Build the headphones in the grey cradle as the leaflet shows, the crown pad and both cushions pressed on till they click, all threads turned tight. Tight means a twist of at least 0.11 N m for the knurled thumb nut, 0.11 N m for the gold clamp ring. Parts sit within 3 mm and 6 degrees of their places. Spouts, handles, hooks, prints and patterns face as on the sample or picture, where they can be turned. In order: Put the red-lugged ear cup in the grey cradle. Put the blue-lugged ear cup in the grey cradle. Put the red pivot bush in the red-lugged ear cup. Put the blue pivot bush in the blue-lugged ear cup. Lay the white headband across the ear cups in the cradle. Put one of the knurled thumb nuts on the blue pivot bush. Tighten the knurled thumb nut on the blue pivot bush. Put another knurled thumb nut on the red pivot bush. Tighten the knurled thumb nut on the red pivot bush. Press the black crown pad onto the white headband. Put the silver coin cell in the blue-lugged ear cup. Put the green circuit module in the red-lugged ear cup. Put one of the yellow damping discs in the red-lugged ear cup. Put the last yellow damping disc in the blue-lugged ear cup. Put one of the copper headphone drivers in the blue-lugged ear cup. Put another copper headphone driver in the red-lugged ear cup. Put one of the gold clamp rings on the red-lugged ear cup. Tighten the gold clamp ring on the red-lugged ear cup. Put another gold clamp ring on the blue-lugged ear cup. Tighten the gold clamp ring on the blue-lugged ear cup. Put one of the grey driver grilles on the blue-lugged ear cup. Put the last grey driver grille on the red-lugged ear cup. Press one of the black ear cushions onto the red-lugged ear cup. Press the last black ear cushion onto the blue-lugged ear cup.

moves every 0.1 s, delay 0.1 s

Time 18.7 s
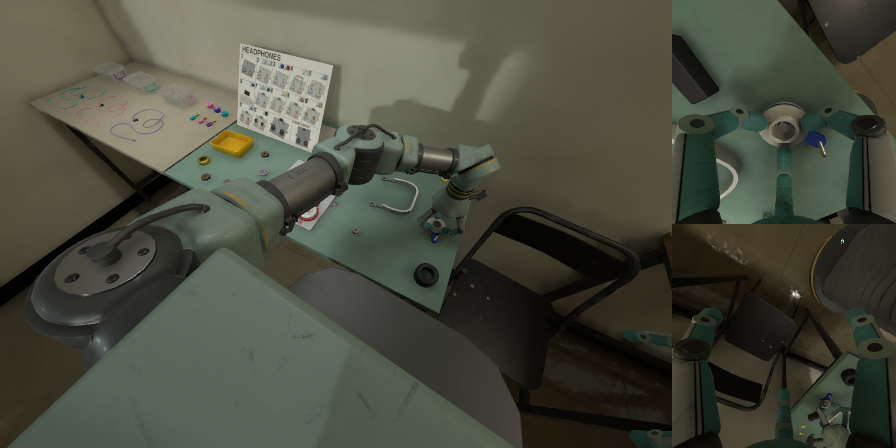C555 R615599243500600500416500554142t500418647i571541647m429541647e633548176 L576645347500600500568500426041t500529633i525486632m475486633e507571338 E533555

Lm499499500
Lt500495500i497502500m504502500
L498499499i496502500
L498498499t500495500
Lt500497500i496502500m504502500
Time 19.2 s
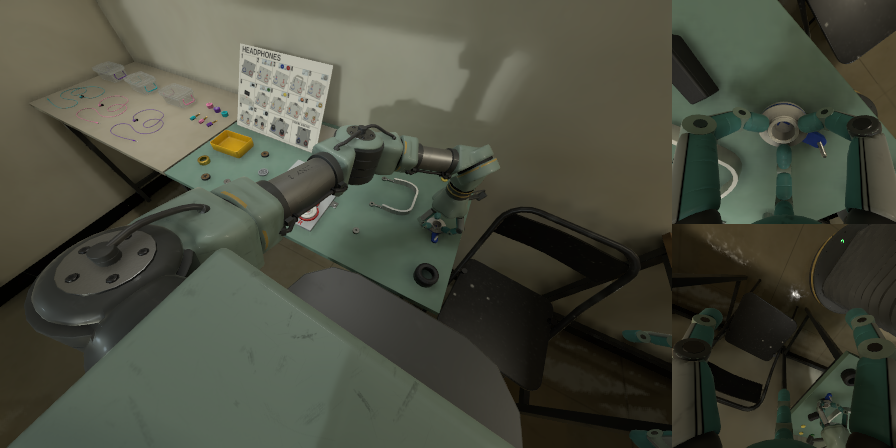C555 R615599243500600500416500554142t500418647i571541647m429541647e633548176 L576645347500600500568500426034t500525632i522487632m478488632e507571338 E533555

L499497500t500502500i500500501m504502500
Li501500500m504502500
Lt500499499i498501499m502501499
Lt500494498i492505496m506504496
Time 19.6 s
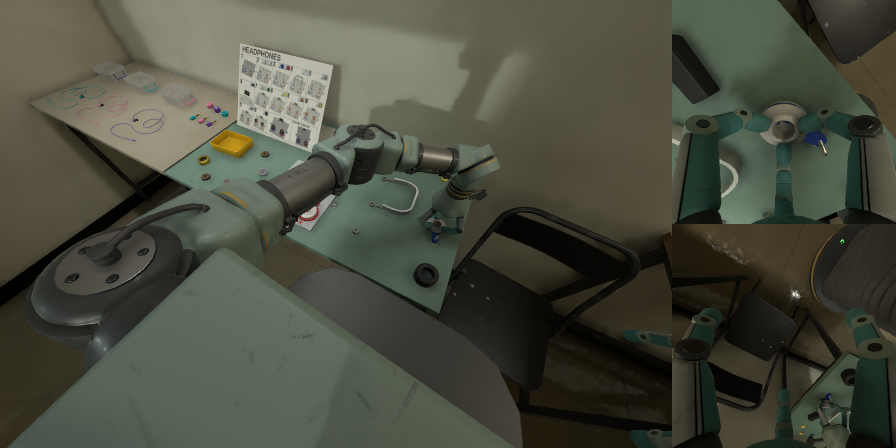C555 R615599243500600500416500554142t500418647i571541647m429541647e633548176 L576645347500600500568500426032t500526633i522487633m482490633e507571338 E533555

Lt500493497i491505495m506504495
Lt500497499i495503498m503502498
L498497499i497502498m502501499
L498492499t500497498i496503498m503501498
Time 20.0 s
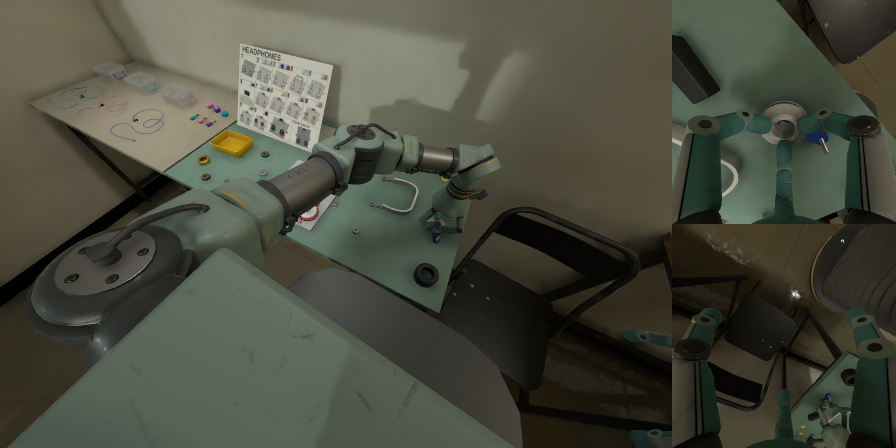C555 R615599243500600500416500554142t500418647i571541647m429541647e633548176 L576644347500600500568500426028t500524632i520488632m483490631e507571338 E533555

L498483499t500496498i495503498m504502498
L498470500i494504497
L496458500500495500500t500495497m505503497
L491447502500486500500i493505495m506503496
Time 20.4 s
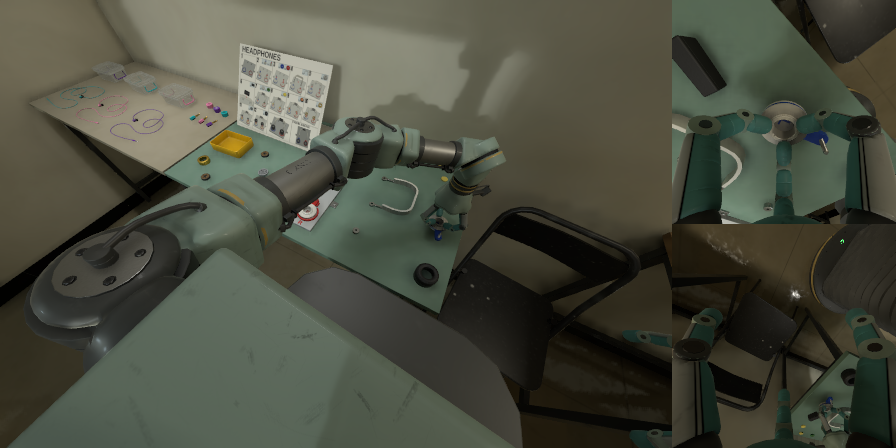C555 R615599243500600500416500554142t500418647i571541647m429541647e633548176 L576638347500600500568500426028t500523632i520488632m483490631e506568339 E533555

L477447504500476500500t500494497i492505495m507504496
L458455509500469500500e460482525
L439472513500464500500t500493496i491506494m508505495e442492530
L428487516500460500500i490506494m509505495e433505528
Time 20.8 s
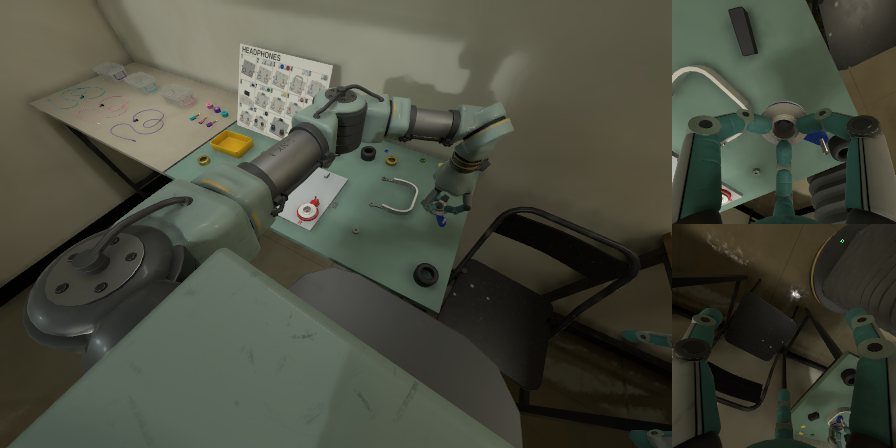C555 R615599243500600500416500554142t500418647i571541647m429541647e633548176 L567622349500600500585500448028t500523632i520488632m483490631e499558345 E533555

L423498517499457500500t500492495i489507493m509505494e427509524
L421503517499454500500m510506493e427513518
L421505516499452501500m510506494e426514512
L421505516500451501500t500493496i490506494m508505495
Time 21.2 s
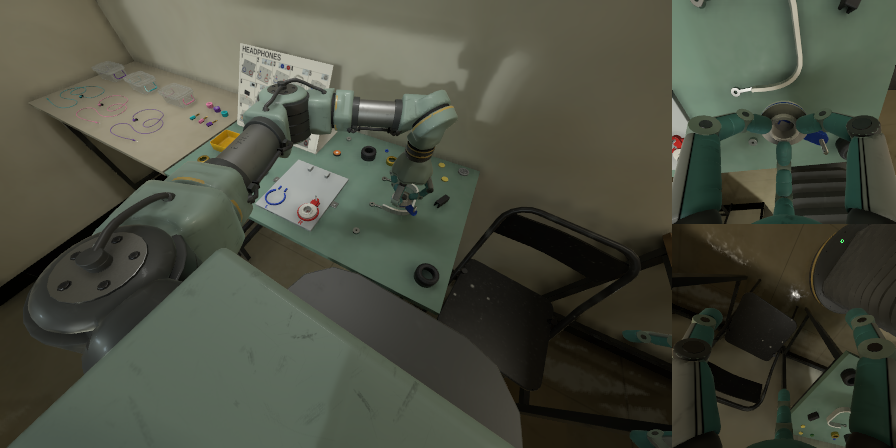C555 R616598243500600500416500554142t500418647i571541647m429541647e633548176 L542621355501600500600499496028t500523632i520488632m483490631e474560354 E533555

L422504516500449501500t500492496i489507493m510506494
L421504517500448500500t500491495i488508492m511506493
L421504517500447500500t500490494i487508491m512507492
L421505517500447500500
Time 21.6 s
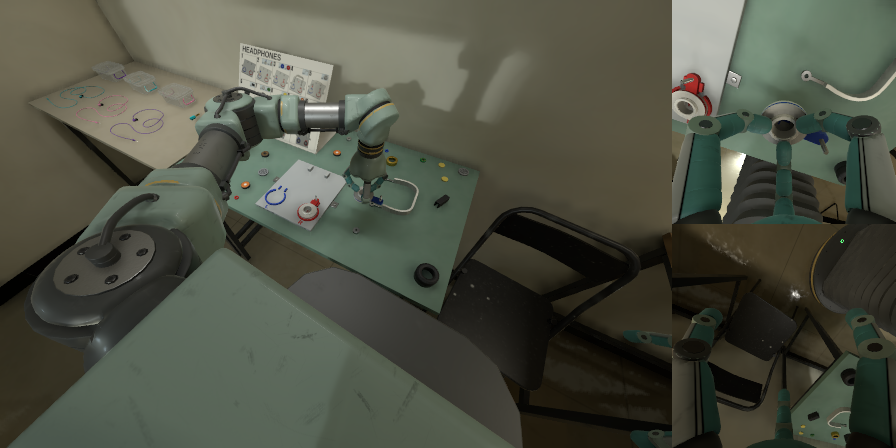C555 R616599243500600500416500554142t500418647i571541647m429541647e633548175 L516623360500600500585500553028t500523632i520488632m483490632e448564355 E533555

L422505517500448501500
L422505517499449501500
L422504517499450500500
L422504517500452500500
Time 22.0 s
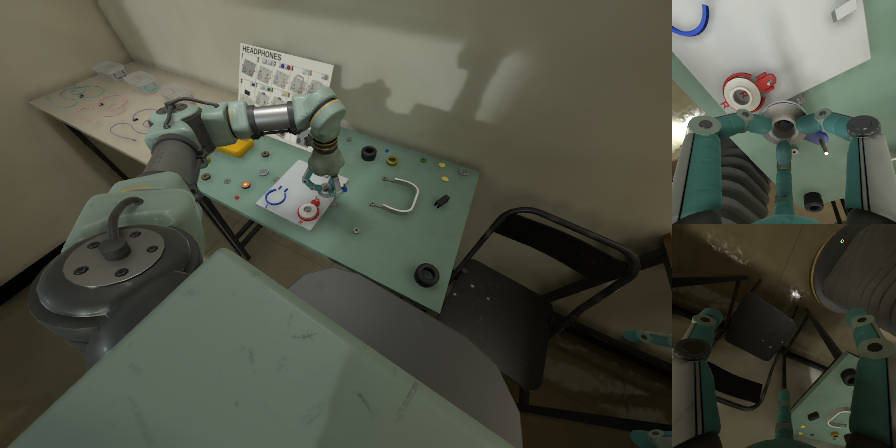C555 R616599243500600500416500554142t500418647i571541647m429541647e633548175 L489625367500600500539500592028t500523632i520488632m483490632e424567349 E533555

L422504516500454501500t500492495i489507493m510506494
L424504516500457501500t500494496i491506494m508504495
L431504514500460501500
L443503512501464500500
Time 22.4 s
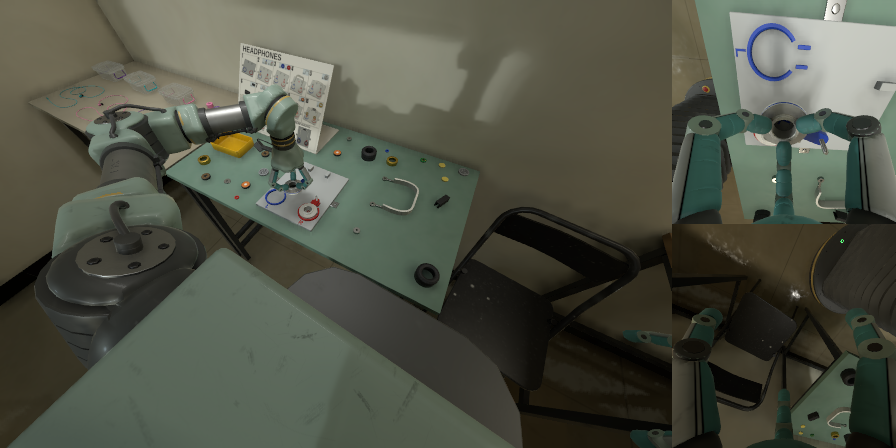C555 R616598243500600500416500554142t500418647i571541647m429541647e634548176 L463627372500600499485501599028t500523632i520488632m483490632e404565339 E533555

L458502508501470500500
L472501506501477500500
L484500503500485501500
L492499501
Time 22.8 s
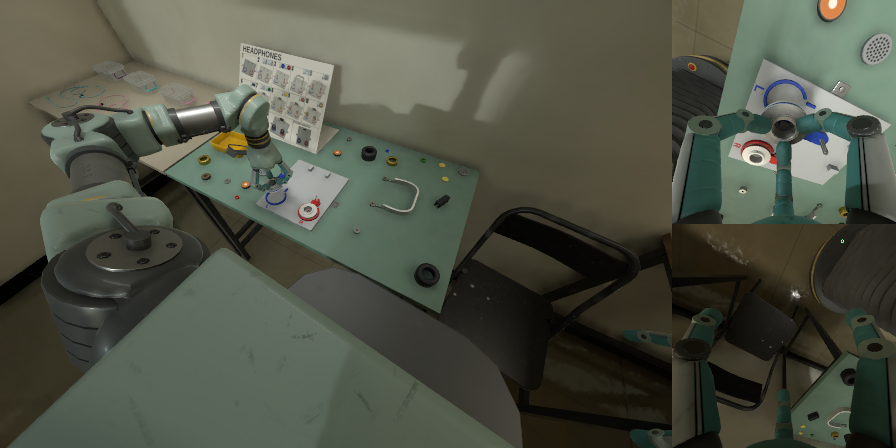C555 R616598243500600500416500554142t500418647i571541647m429541647e634548176 L449628376500600500453500588028t500523632i520488632m483490632e395562332 E533555

hold
hold
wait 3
L500498499500500499500
hold
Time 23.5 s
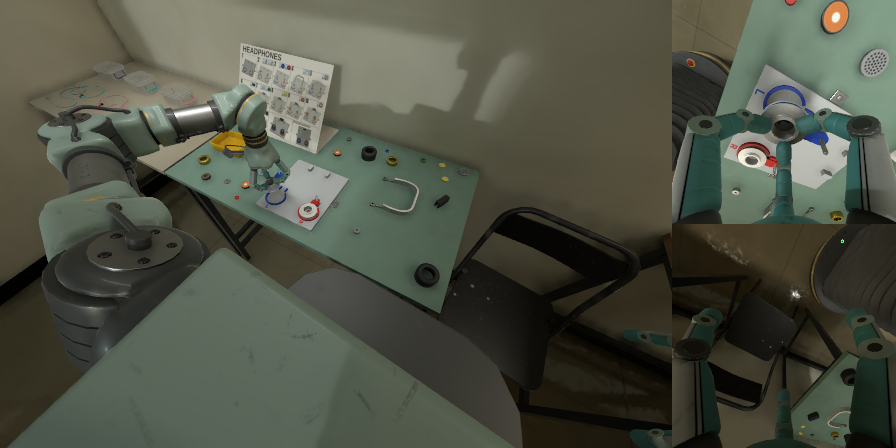C555 R616598243500600500416500554142t500418647i571541647m429541647e634548176 L448628376499600500449500586028t500523632i520488632m483490632e394562331 E533555

hold
L500499499
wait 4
L501499498
hold
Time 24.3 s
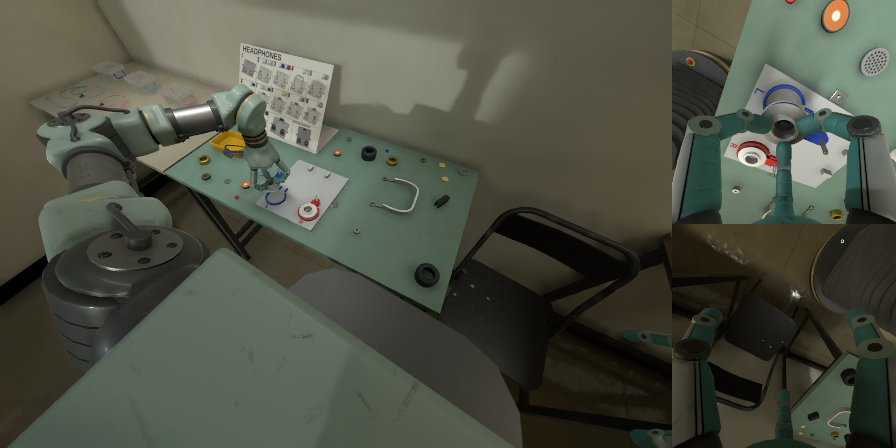C555 R616598243500600500416500554142t500418647i571541647m429541647e634548176 L448628376500600500449500586028t500523632i520488632m483490632e394561331 E533555

hold
hold
L501506499500502500500
L502515499500504500500
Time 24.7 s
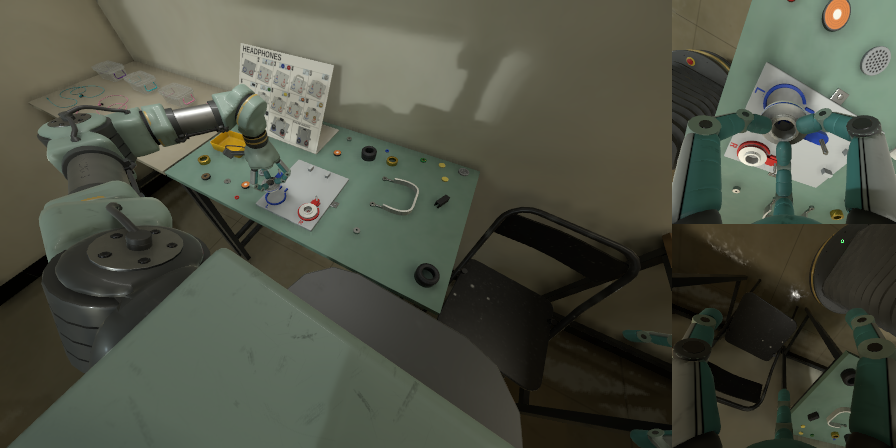C555 R616598243500600500416500554142t500418647i571541647m429541647e634548176 L448628376500600500449500586028t500523632i520488632m483490632e394562331 E533555

L503524499500505500500
L503528499501504500500
L502524499
L501517499
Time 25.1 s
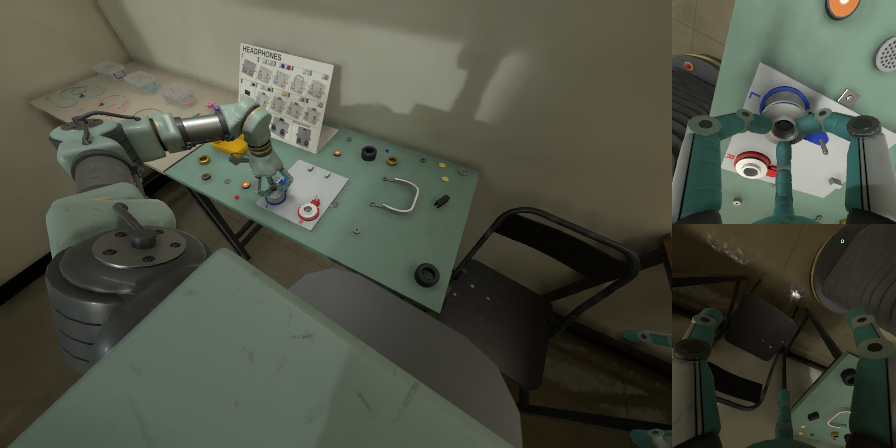C555 R616598243500600500416500554142t500418647i571541647m429541647e634548176 L449636376500600500453500589028t500523632i520488632m483490632e395564332 E533555

L500509499
L500505499
L500504499
L500504499
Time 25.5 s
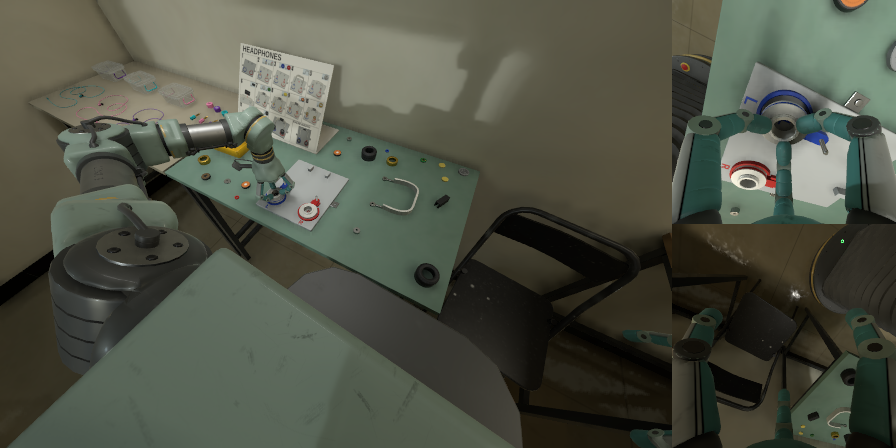C555 R616598243500600500416500554142t500418647i571541647m429541647e634548176 L450640376500600500454500589028t500523632i520488632m483490632e396566332 E533555

L500504499m507504496
L500505499t500493496i490506493m507505496
Lt500491496i488507492m508506496
Lt500490495i486507491m509506495
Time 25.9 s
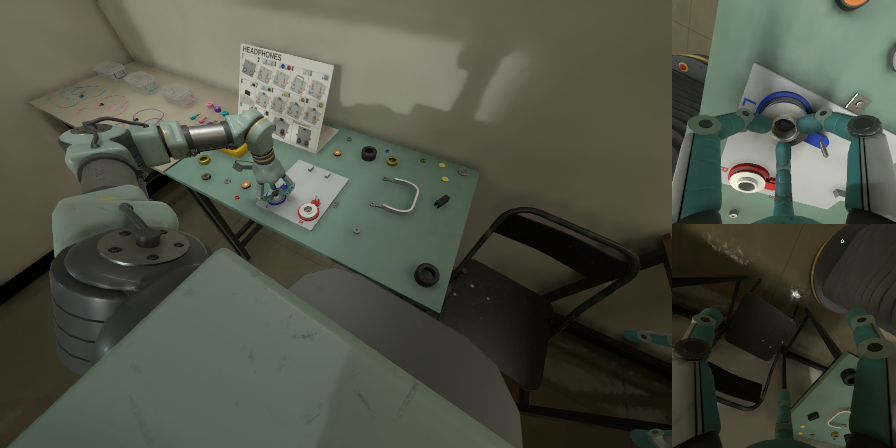C555 R616599243500600500416500554142t500418647i571541647m429541647e634548176 L450641376500600501454499589028t500524631i520489632m484490631e396567332 E533555

Li486508490m510507495
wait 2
L500501498
L500498498
L499498498
L498498498499499500500
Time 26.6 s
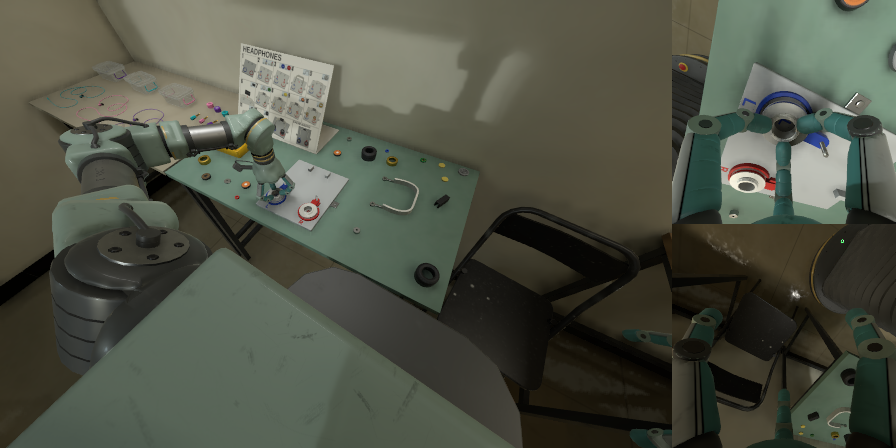C555 R616599244500600500416500554142t500418647i571541647m429541647e634548176 L450641376500600501454499589028t500524632i520489632m483490631e396567332 E533555

hold
L497499498t500491496i488507492m508506496
Lt500493497i490506494m506505497
L498500499
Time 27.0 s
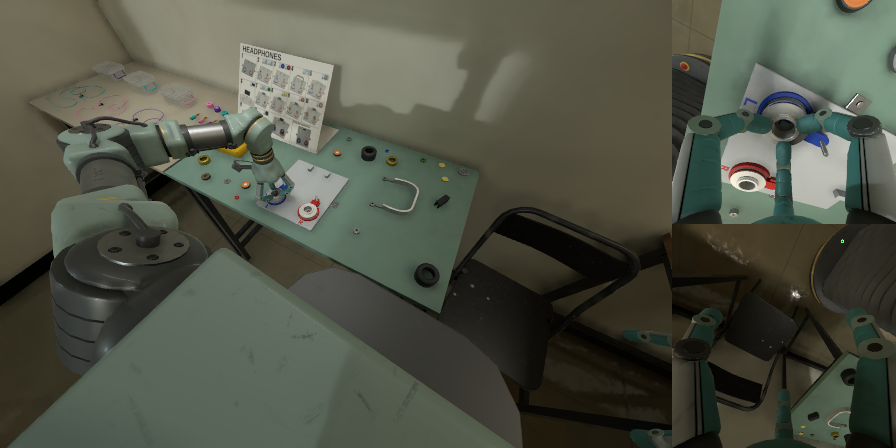C555 R616599243500600500416500554142t500418647i571541647m429541647e634548176 L449641375500600500453500588028t500524632i520488632m483490632e396566332 E533555

L499501499t500493496i490506493m507505496
L499502499
L500503499m506504496
L500503499i491506494
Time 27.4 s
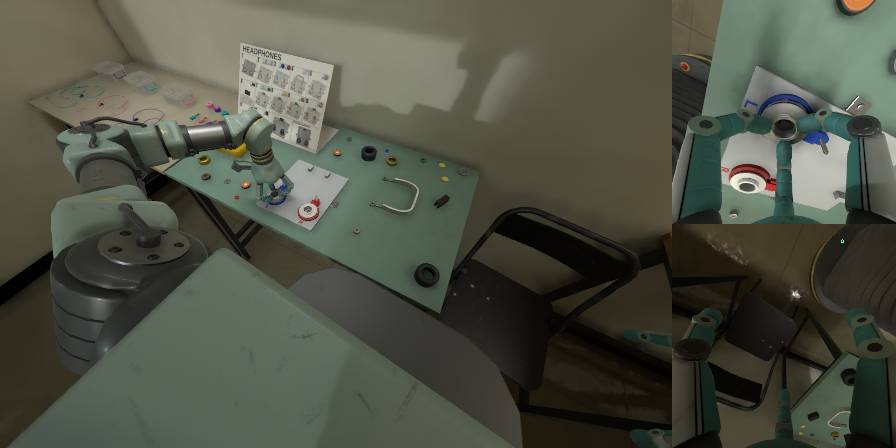C555 R616598243500600500416500554142t500418647i571541647m429541647e634548176 L449641375500600500453500588028t500524632i519488632m483490632e396566332 E533555

Lm508505495
Lt500491495i490507493m509506494
Lt500490494i488508492m510507493
Lm511507493
hold
L499499500
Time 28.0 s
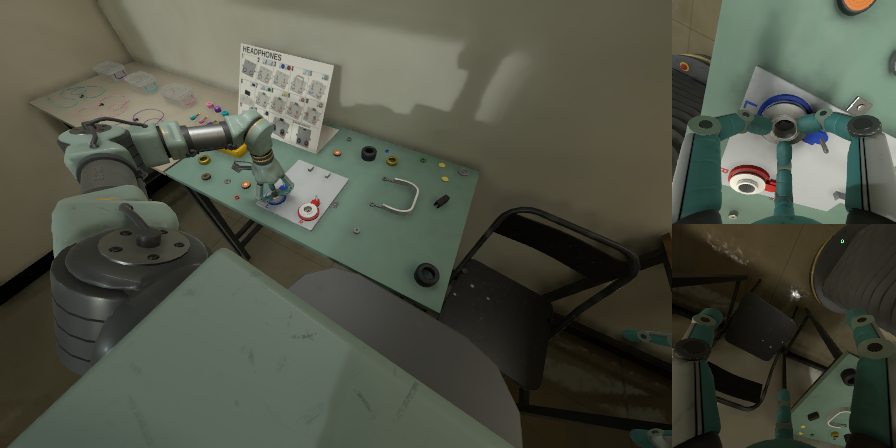C555 R616599244500600500416500554142t500418647i571541647m429541647e634548176 L449641376500600500453500588028t500524632i519488631m482490632e396566332 E533555

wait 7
Li489508493
Lt500495498i494504497m505503497
Lt500501500i499500500m500500501
L500499499t500502500i501499500m499499500
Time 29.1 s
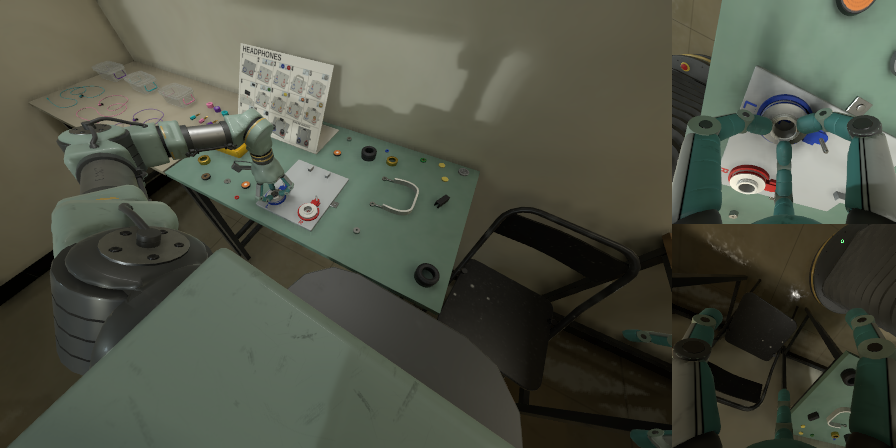C555 R616599243500600500416500554142t500418647i571541647m429541647e634548176 L449641376500600500453500588028t500524632i519488631m483490632e396566332 E533555

Lt500503500i503498500m497498500
Lt500504500i504498500m496498500
Lt500504500i504498500m493496500
Li503499500
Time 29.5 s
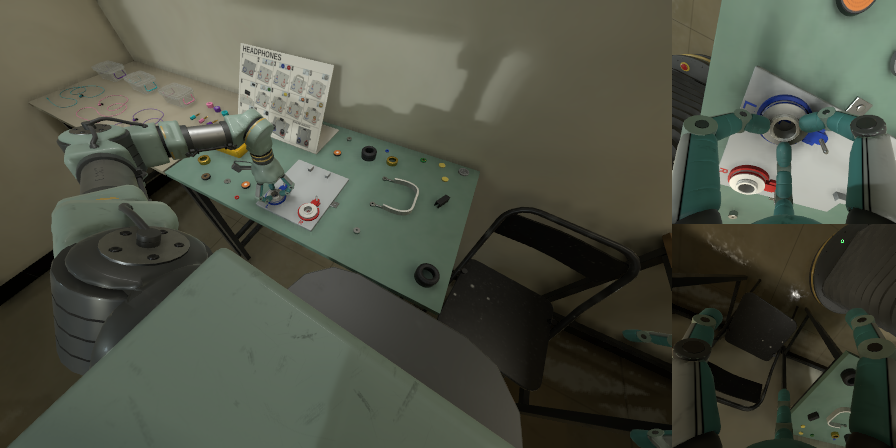C555 R616598243500600500416500554142t500418647i571541647m429541647e634548176 L449642376500600500453500588035t500527632i522487631m480488632e396566332 E533555

Li502499501
Lt500500501
Li501500501
hold
Li501500500
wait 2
L499493499
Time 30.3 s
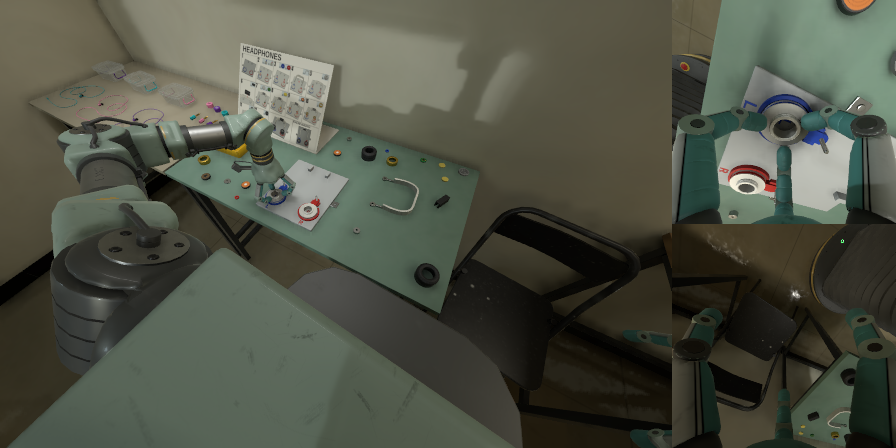C555 R616598243500600500416500554142t500418647i571541647m429541647e634548176 L449641376500600500453500588042t500529633i525486632m475486632e396566332 E533555

L500485499
L499470499500499500500
L496455499
L482452500500498500500
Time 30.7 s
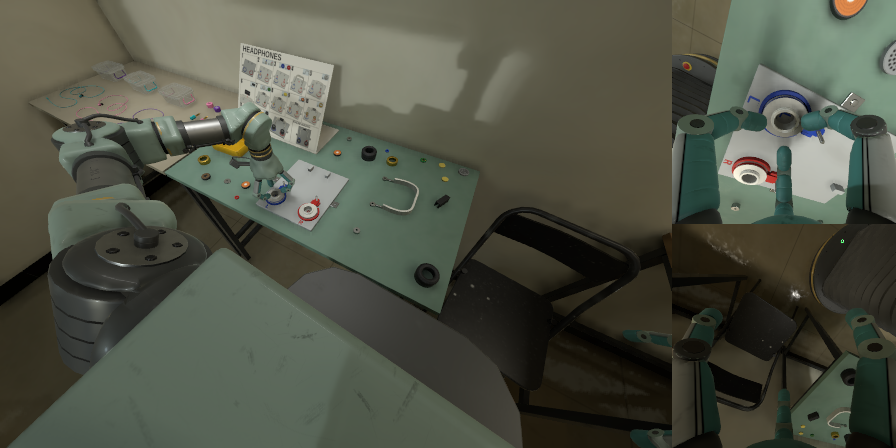C555 R616598243500600500416500554142t500418647i571541647m429541647e634548176 L449636375500600500452500588042t500529633i525486632m475486632e395565331 E533555

L462461500500498500500
L442479501500497500500
L430494502500497500500
L432503502500497500500
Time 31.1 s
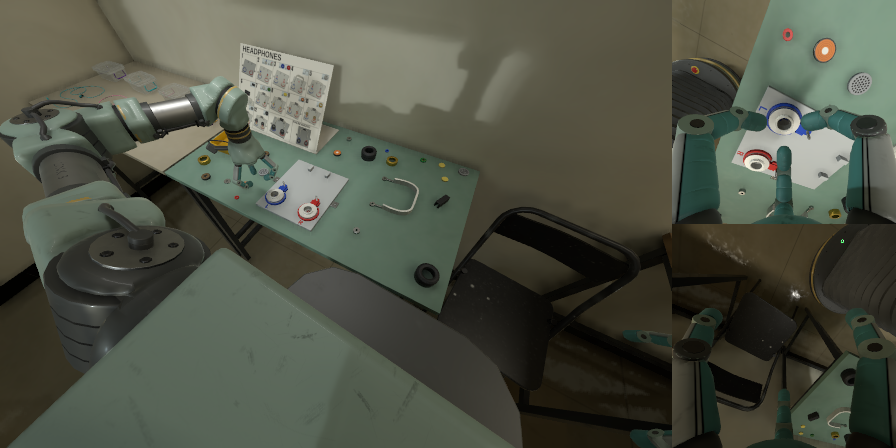C555 R616599243500600500416500554142t500418647i571541647m429541647e634548176 L435624376500600500450500587042t500529633i525486632m475486632e389557326 E533555

L442506501500497500500
L458504501
L472502500500498501500
L484501500
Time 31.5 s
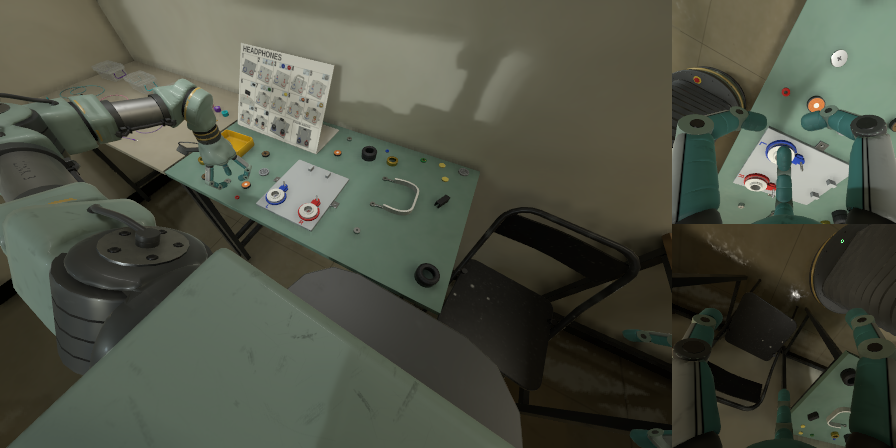C555 R616598244500600500416500554142t500418647i571541647m429541647e634548176 L417626377500600500448500585042t500529633i525486632m475486632e382551318 E533555

L493500499
hold
hold
hold
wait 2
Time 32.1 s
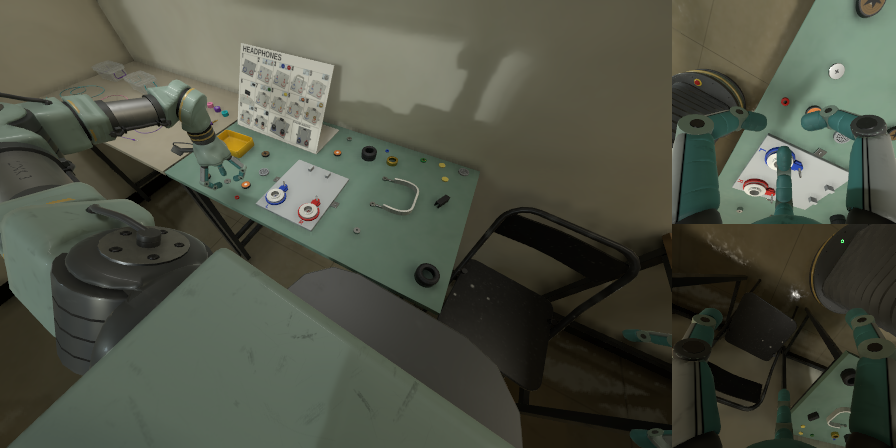C555 R616598243500600500416500554142t500418647i571541647m429541647e634548176 L414626377500600500447500585042t500529633i525486632m475486632e381550317 E533555

L500507499501500499500t500494499i496502500m504502500
L500516500
L500529500t500495500i496502500
L501537501t500497500i496502500m504502500
L501540500i496502500m504502500
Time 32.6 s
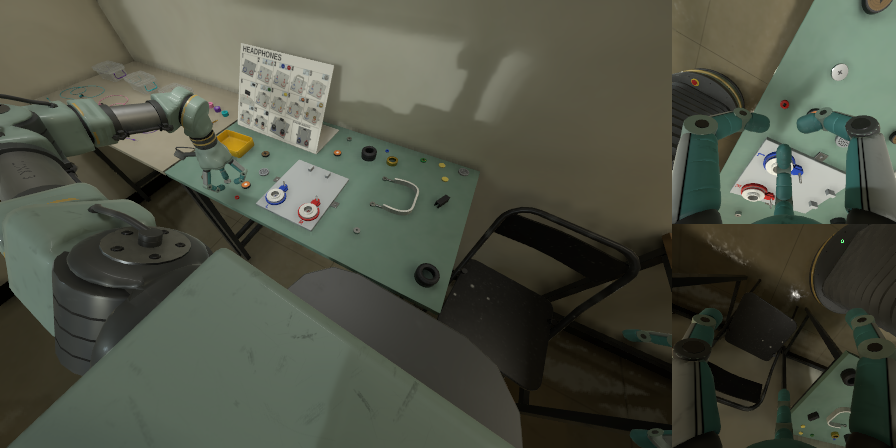C555 R616598244500600500416500554142t500418647i571541647m429541647e634548176 L414631377500600500447500585033t500524632i522487632m478487632e382551318 E533555

L501537500t500498500i496502500m504502500
L500529499t500501500i499501500m501501500
L500521499t500497498i494504497m505503497
L500511499t500500499i498501499m502501499
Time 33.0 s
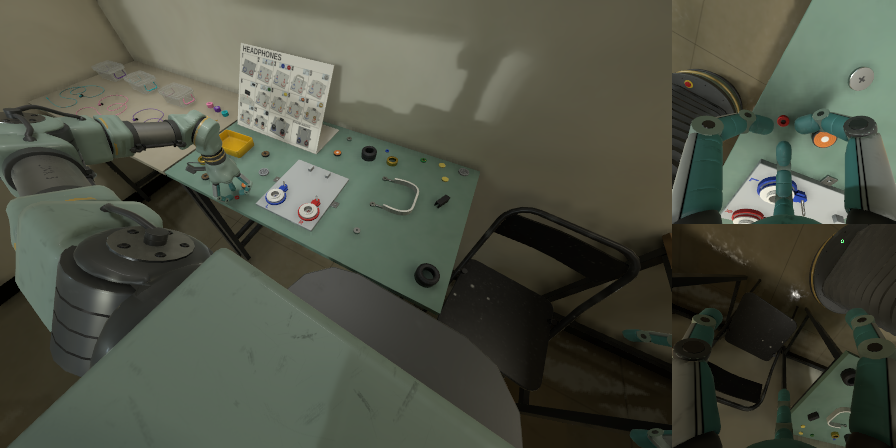C555 R616598243500600500416500554142t500418647i571541647m429541647e634548176 L414644377500600500447500585026t500522632i518489632m482489632e384555321 E533555

Lt500495498i493504496m507504496
Lt500500501i500500501m500500501
Lt500496499i496503498m504503498
Lt500501502i504498503m496498503
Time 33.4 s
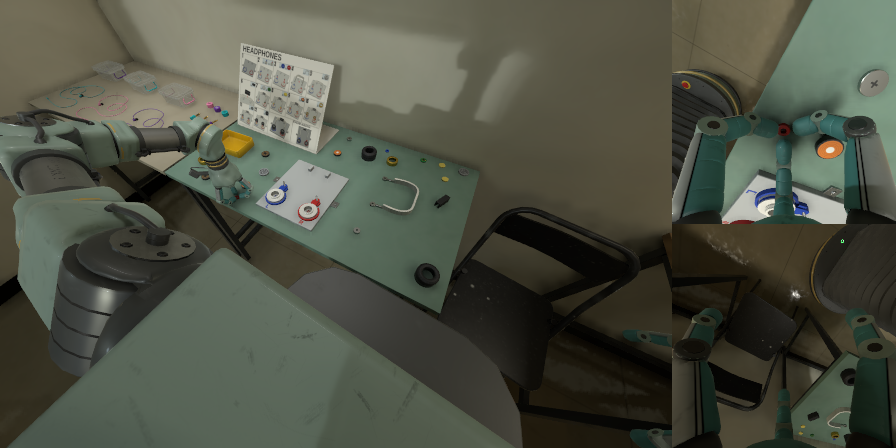C555 R616598243500600500416500554142t500418647i571541647m429541647e634548176 L415648378500600500447500585017t500519631i513492630m487492630e385557322 E533555

Lt500497501i499501502m501501502
Lt500496501i498501502m502501502
Lm503502501
Lt500495500i496502500m504502500
Lt500496500i496502500m504502500
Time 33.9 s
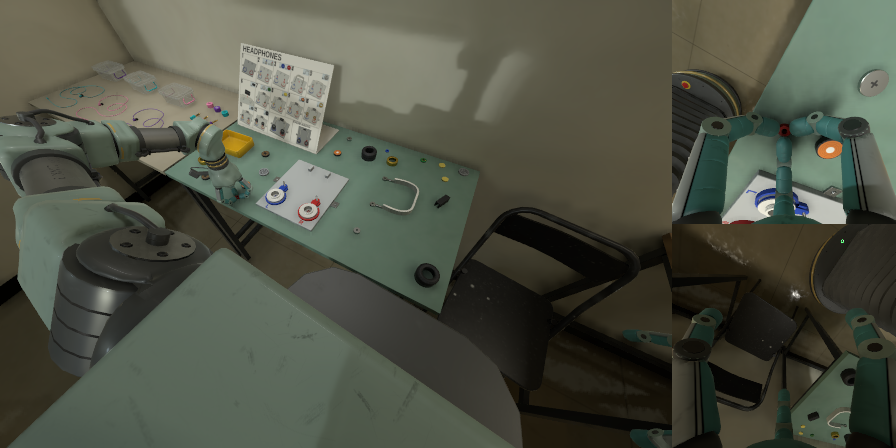C555 R616598243500600500416500554142t500418647i571541647m429541647e634548176 L414648378500600500447500585013t500515632i512493632m487493632e385557322 E533555

Lt500501500i500500501m504502500
Lt500499498i497502497m503502497
Lt500497498i495503496m504502496
Lt500496498i494503496m504502497
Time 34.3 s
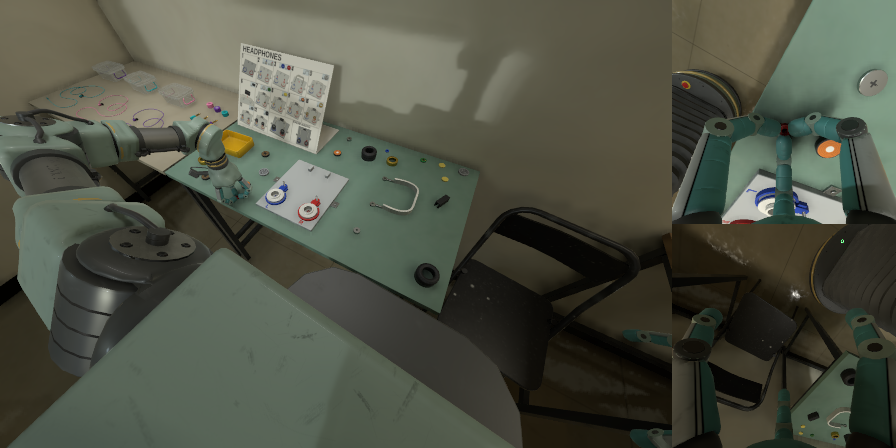C555 R616598243500600500416500554142t500418647i571541647m429541647e634548176 L414647378500600500447500585010t500514632i511494633m490494633e385557322 E533555

hold
Lt500495498i494504496m505503497
Li494505496m506504496
Lt500495497i493505495
Lt500494497i492505495m508505495
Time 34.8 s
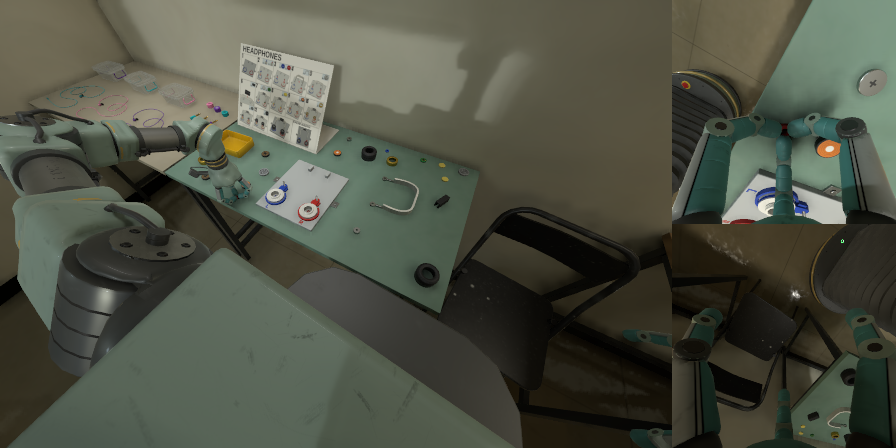C555 R616599244500600500416500554142t500418647i571541647m429541647e634548176 L414647378500600501447500585009t500513632i510494632m489494632e385557322 E533555

hold
L499496499t500493496i491505493m509506493
L499491499i490506492m510506492
L500479499t500492495m511506492
L501467499i489507491m511507491
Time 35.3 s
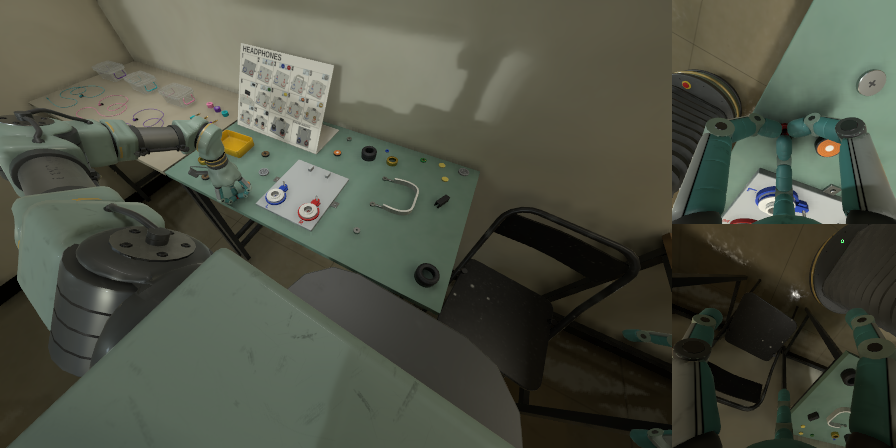C555 R616598244500600500416500554142t500418647i571541647m429541647e634548176 L414646378500600500447500585009t500513632i510494632m489494633e384556321 E533555

L504454499t500491494i488507491m512507491
L508446498i487508490m513508490
L523447496t500490493m513508489
L539455495i486508489m514508489
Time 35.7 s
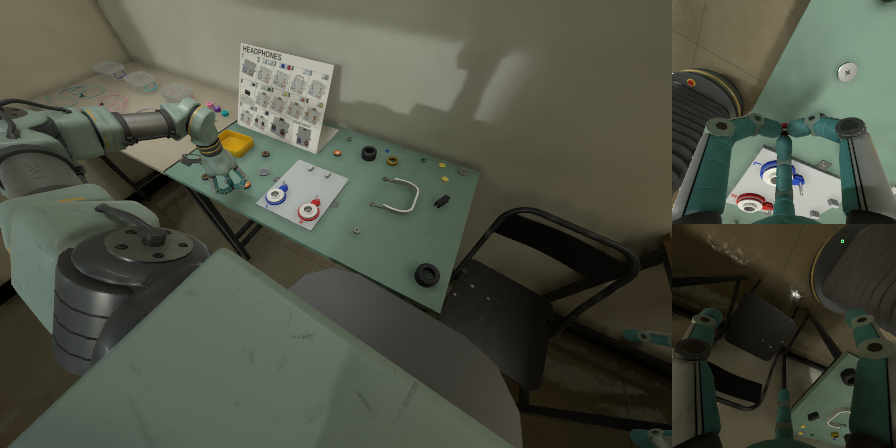C555 R616598243500600500416500554142t500418647i571541647m429541647e634548176 L415633378500600501447500585009t500513633i510494633m489494633e382552319 E533555

L556474494t500489492i486509488m515509488
L568491493
L574504492t500488491i485509487m515509487
L576509492e536528535
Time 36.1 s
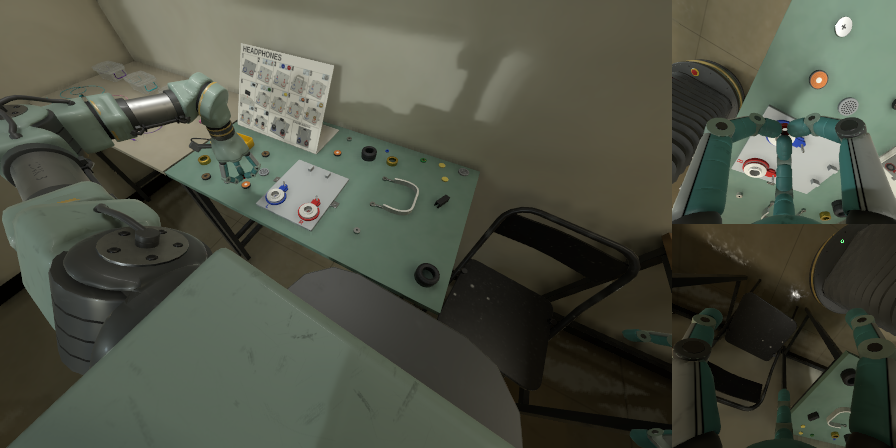C555 R616598244500600500416500554142t500418647i571541647m429541647e634548176 L432623376500600501447500585009t500513633i510494633m489494633e386554323 E533555

L575511492
L575511492
L573511492
L570511492
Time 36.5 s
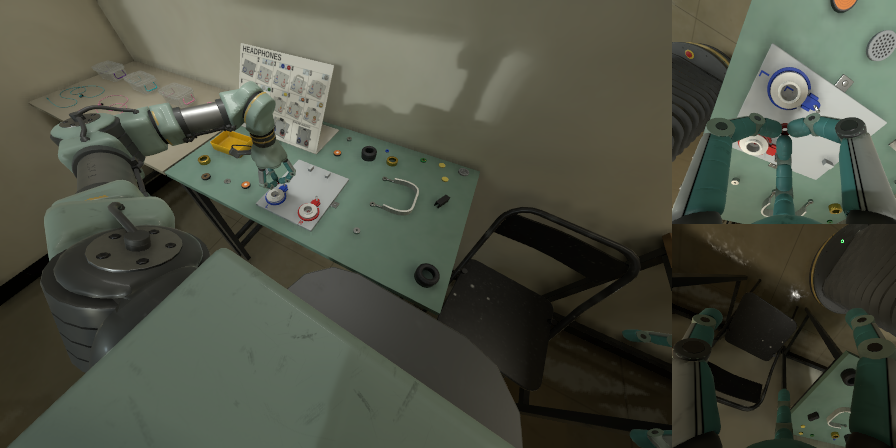C555 R616599243500600500416500554142t500418647i571541647m429541647e634548176 L457626374500600500447500585009t500513633i510494633m489494633e398564334 E533555

L559509493
L546507494
L531504496
L520502497
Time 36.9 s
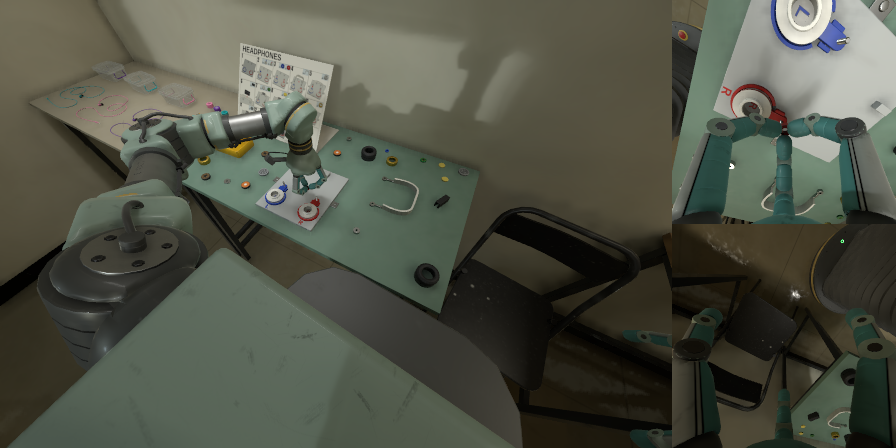C555 R616599243500600500416500554142t500418647i571541647m429541647e633548176 L478630371500600500447500585009t500513633i510494633m489494633e413571343 E533555

L510500498
hold
hold
hold
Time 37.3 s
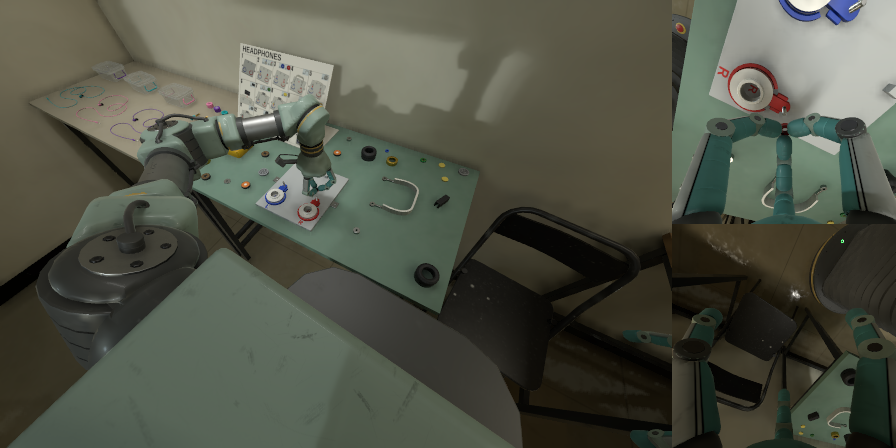C555 R616599243500600500416500554142t500418647i571541647m429541647e633548176 L484631371500600500447500585009t500513633i510494633m489494633e418573345 E533555

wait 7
L498506499
L497513499
L497516499
L499513499500500500500
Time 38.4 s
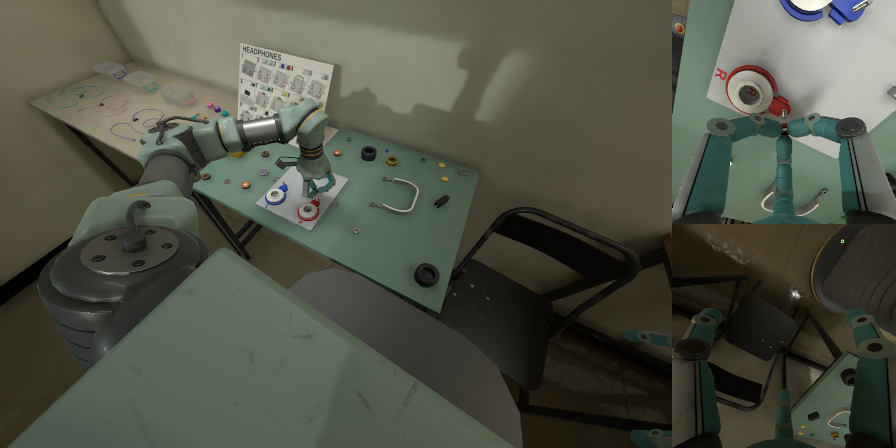C555 R616599243500600500416500554142t500418647i571541647m429541647e633548176 L483634371500600500447500585009t500513633i510494633m489494633e418574345 E533555

L499509499
L500506499
L499504499
L500504499
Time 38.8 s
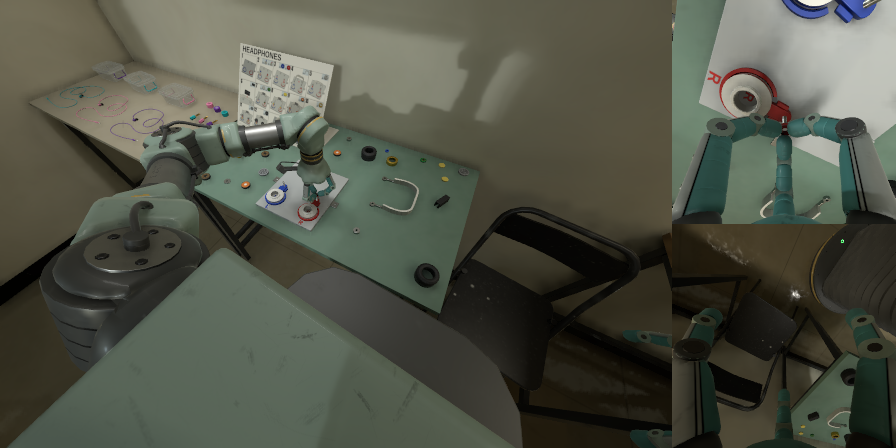C555 R616599243500600500416500554142t500418647i571541647m429541647e633548176 L483637371500600500447500585009t500513633i510494633m489494633e418576344 E533555

L499504500
L500505500
L499507500
L499508499
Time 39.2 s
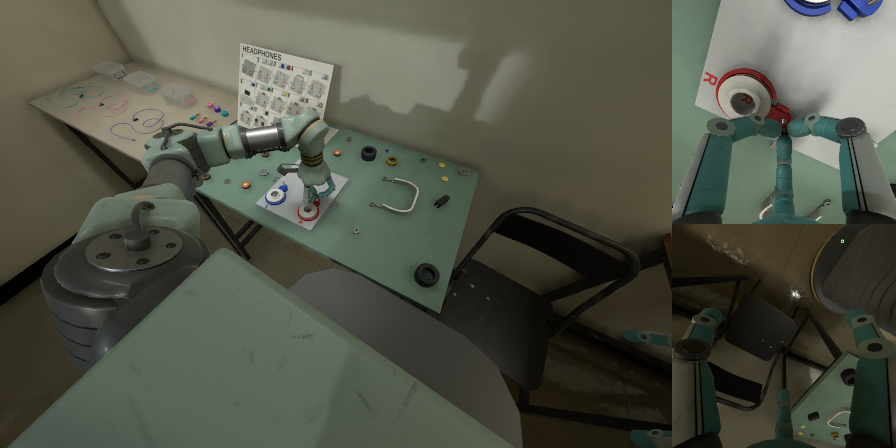C555 R616599243500600500416500554142t500418647i571541647m429541647e633548176 L483639371500600500447500585009t500513633i510494633m489494633e418577344 E533555

L499509499
L499508499
hold
L500502499
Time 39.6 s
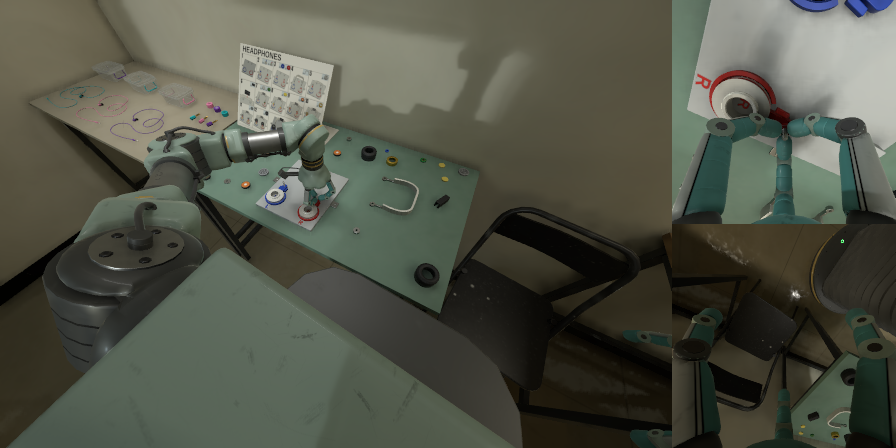C555 R616599243500600500416500554142t500418647i571541647m429541647e633548176 L483642371500600500447500585009t500513633i510494633m489494633e418578343 E533555

hold
hold
L499499500
hold
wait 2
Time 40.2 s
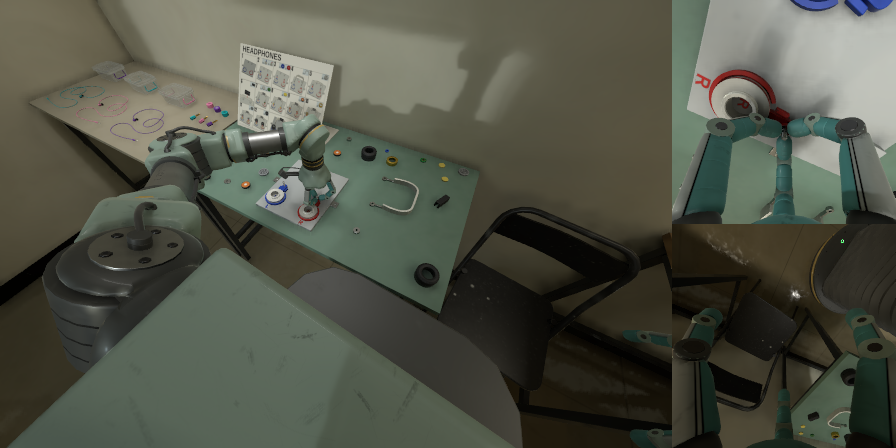C555 R616599243500600500416500554142t500418647i571541647m429541647e633548176 L483642371500600500447500585009t500513633i510494633m489494633e419578344 E533555

L499499499500500500500
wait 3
Lt500491494i489507492m511507491
Lt500497498i497502498m504502498
Lt500501500i501500500m499500500
Lt500503500i502499500m498499500
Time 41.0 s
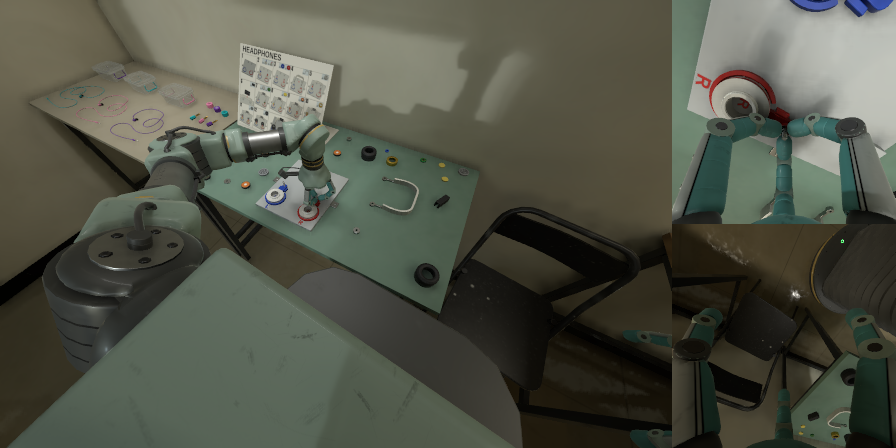C555 R616599243500600500416500554142t500418647i571541647m429541647e633548176 L483642371500600500447500585009t500513633i510494633m489494633e418578344 E533555

Lt500504500i504498500m496498500
Lt500505500i505497500m495497500
Li506496500
Li506496500m497498500
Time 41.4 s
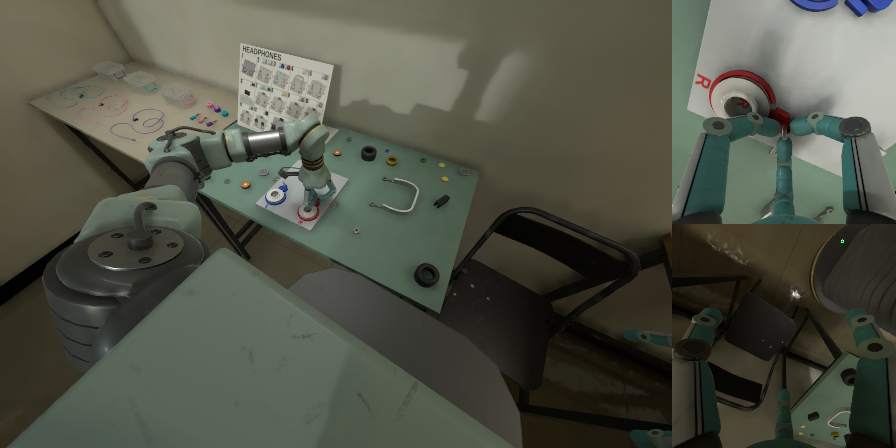C555 R616599243500600500416500554142t500418647i571541647m429541647e633548176 L483642371500600500447500585016t500517633i513493632m486493633e418578344 E533555

Li503498500
hold
hold
Li500500501
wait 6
Li500500501
hold
hold
hold
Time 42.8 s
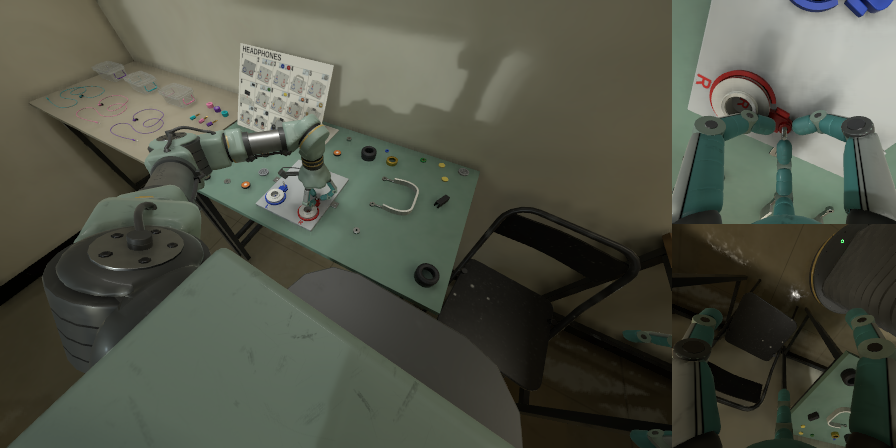C555 R616599243500600500416500554142t500418647i571541647m429541647e633548176 L483642371500600500447500585022t500519633i517491633m483491633e419578344 E533555

hold
Rt500505500i496498500m504498500 L500492499
Rt500512500i490494500m510494500 L499482499
Ri490494500m510494500 L499465499
Rt500509499i491495499m509495499 L498452498i500500499
Rt500506500i491495500m509495500 L496443495
